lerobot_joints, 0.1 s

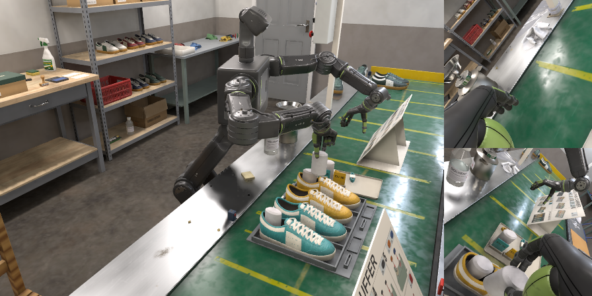R joints 88 77 -91 126 107 -54 -34, 358 -208 227, 2 2 -100, 24 97 2, 28, tips 15 26 124, 24 68 125, 6 70 125, -10 43 56, -22 42 51. L joints 96 23 -126 56 107 -102 165, 517 306 142, -3 -2 -100, 76 -65 -1, 94, tips 15 7 124, 21 -101 126, 4 -101 125, -13 -102 121, -28 -99 105. Torso joints 427. Base. Camera 356 -1493 837, -26 87 -43, 96 28 -1
{"right_j1.pos": 88.2, "right_j2.pos": 76.6, "right_j3.pos": -90.9, "right_j4.pos": 125.7, "right_j5.pos": 107.2, "right_j6.pos": -54.2, "right_j7.pos": -33.8, "right_grip.pos": 29, "right_thumb_x.pos": 15.2, "right_thumb_y.pos": 25.8, "right_thumb_z.pos": 123.9, "right_index_x.pos": 23.9, "right_index_y.pos": 68.2, "right_index_z.pos": 125.5, "right_middle_x.pos": 6.0, "right_middle_y.pos": 69.6, "right_middle_z.pos": 125.4, "right_ring_x.pos": -9.9, "right_ring_y.pos": 43.3, "right_ring_z.pos": 55.7, "right_little_x.pos": -21.8, "right_little_y.pos": 41.9, "right_little_z.pos": 51.1, "left_j1.pos": 95.5, "left_j2.pos": 23.5, "left_j3.pos": -126.2, "left_j4.pos": 55.9, "left_j5.pos": 107.2, "left_j6.pos": -102.2, "left_j7.pos": 165.3, "left_grip.pos": 98, "left_thumb_x.pos": 15.0, "left_thumb_y.pos": 7.4, "left_thumb_z.pos": 123.9, "left_index_x.pos": 20.8, "left_index_y.pos": -101.4, "left_index_z.pos": 125.6, "left_middle_x.pos": 3.7, "left_middle_y.pos": -101.3, "left_middle_z.pos": 125.4, "left_ring_x.pos": -12.9, "left_ring_y.pos": -101.6, "left_ring_z.pos": 121.3, "left_little_x.pos": -27.7, "left_little_y.pos": -99.0, "left_little_z.pos": 104.7, "t1.pos": 426.7, "forward.pos": 0.0, "left.pos": 0.0, "turn_left.pos": 0.0}

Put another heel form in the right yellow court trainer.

{"right_j1.pos": 86.2, "right_j2.pos": 87.5, "right_j3.pos": -90.4, "right_j4.pos": 130.7, "right_j5.pos": 110.2, "right_j6.pos": -55.6, "right_j7.pos": -40.8, "right_grip.pos": 13, "right_thumb_x.pos": 16.2, "right_thumb_y.pos": 42.4, "right_thumb_z.pos": 119.9, "right_index_x.pos": 22.8, "right_index_y.pos": 60.2, "right_index_z.pos": 123.5, "right_middle_x.pos": 5.5, "right_middle_y.pos": 60.4, "right_middle_z.pos": 122.2, "right_ring_x.pos": -10.3, "right_ring_y.pos": 42.9, "right_ring_z.pos": 55.6, "right_little_x.pos": -21.4, "right_little_y.pos": 41.8, "right_little_z.pos": 51.1, "left_j1.pos": 95.4, "left_j2.pos": 23.4, "left_j3.pos": -126.2, "left_j4.pos": 55.7, "left_j5.pos": 107.2, "left_j6.pos": -102.2, "left_j7.pos": 165.2, "left_grip.pos": 98, "left_thumb_x.pos": 15.0, "left_thumb_y.pos": 7.5, "left_thumb_z.pos": 123.9, "left_index_x.pos": 20.3, "left_index_y.pos": -101.1, "left_index_z.pos": 125.4, "left_middle_x.pos": 3.7, "left_middle_y.pos": -102.3, "left_middle_z.pos": 125.4, "left_ring_x.pos": -12.8, "left_ring_y.pos": -101.2, "left_ring_z.pos": 122.1, "left_little_x.pos": -27.8, "left_little_y.pos": -98.9, "left_little_z.pos": 104.8, "t1.pos": 427.0, "forward.pos": 0.0, "left.pos": 0.0, "turn_left.pos": 0.0}
